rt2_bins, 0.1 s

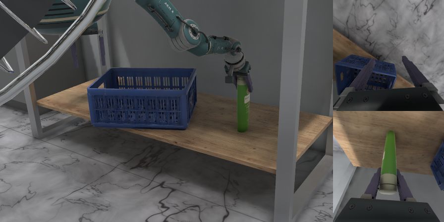R 264 -598 168, 44 -37 -82, 65 76 0, 38. L 237 -46 323, 0 0 -100, 0 100 0, 80. Camera -1145 -139 682, 92 -11 -38, -14 -99 -6

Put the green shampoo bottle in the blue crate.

0 128 128 132 128 128 128 255 128 128 128 128 128 128 0
